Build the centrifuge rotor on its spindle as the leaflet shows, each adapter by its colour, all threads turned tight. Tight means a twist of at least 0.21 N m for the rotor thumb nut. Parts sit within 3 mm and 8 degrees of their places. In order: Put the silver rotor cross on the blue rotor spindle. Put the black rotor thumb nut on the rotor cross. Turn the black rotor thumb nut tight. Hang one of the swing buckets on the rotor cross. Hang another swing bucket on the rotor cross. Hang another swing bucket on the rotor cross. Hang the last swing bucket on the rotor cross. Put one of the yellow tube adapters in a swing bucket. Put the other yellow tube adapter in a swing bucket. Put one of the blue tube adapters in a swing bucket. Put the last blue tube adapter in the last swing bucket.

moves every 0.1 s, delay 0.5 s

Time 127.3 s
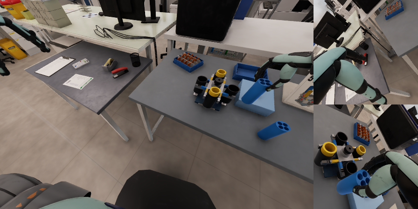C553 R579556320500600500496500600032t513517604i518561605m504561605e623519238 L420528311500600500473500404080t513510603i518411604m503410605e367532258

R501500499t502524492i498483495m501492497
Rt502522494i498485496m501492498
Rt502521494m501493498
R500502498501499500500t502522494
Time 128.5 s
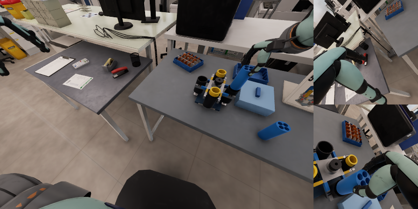C553 R576560332501600501506499600031t513517604i518561605m503561605e619520248 L420528311500600500473500404080t513510603i518411604m503410605e367532258

R501521498
R501517498
R500511498
R500505499
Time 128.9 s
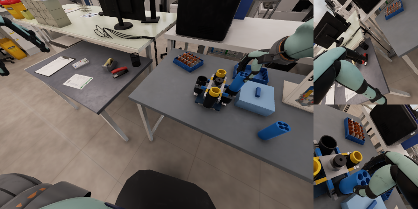C553 R576568332501600501505499600031t512517604i519561605m503561605e620524249 L420528311500600500473500404080t513510603i518411604m503410605e367532258

R500501499
hold
hold
R501499499t503522494i498485496
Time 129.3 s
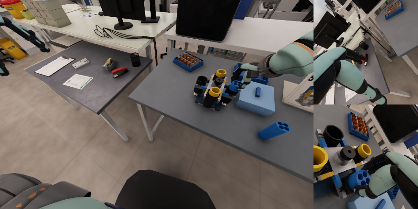C553 R576577332501600501505499600031t512517604i519561605m503561605e621527249 L420528311500600500473500404080t513510603i518411604m503410605e367532258

R501499499t501510498i499493499m500497499
Rt500499500i501500500m500501500
Ri501501500
Rt500499500i500502500m500502500
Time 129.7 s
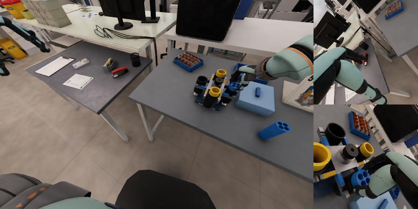C553 R576578332501600501505499600031t512517604i519561605m503561605e621528250 L420528311500600500473500404080t513510603i518411604m503410605e367532258

Rt500499500i500502500m500502500
Rt500497500i500504500m500504500
Rt500493500i500507500m500506500
Rt500495500i499505500
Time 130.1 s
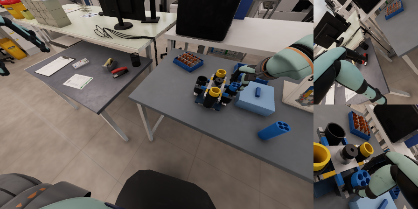C553 R576578332501600501505499600035t512515604i519562605m503562605e621528250 L420528311500600500473500404080t513510603i518411604m503410605e367532258

hold
Rm501501500
R502492497500502500500t501500500
R504483494500506500500
